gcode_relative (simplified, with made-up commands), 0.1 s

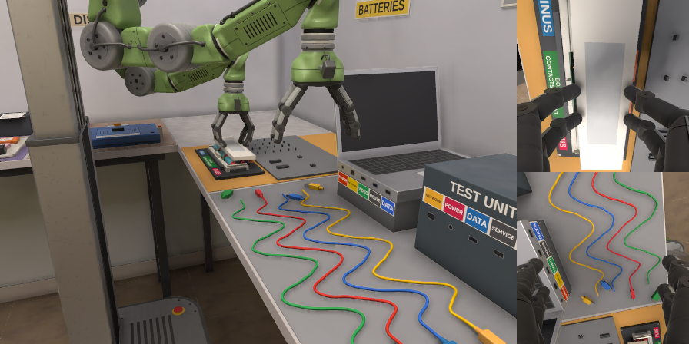R 391 -469 185, 0 0 -100, -98 19 0, 126, tips 18 -74 147, 18 74 147, -18 74 147, -18 -74 147. L 348 5 58, -5 0 -100, 100 3 -5, 47, tips 18 30 146, 18 -32 146, -18 -32 147, -18 33 147. Base. Camera 70 -1122 356, 29 90 -33, 95 -31 -1

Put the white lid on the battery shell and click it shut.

T2 G91 G1 X-3.9 Y-0.4 Z0.0 A0.0 B0.0 C0.0 S32.2
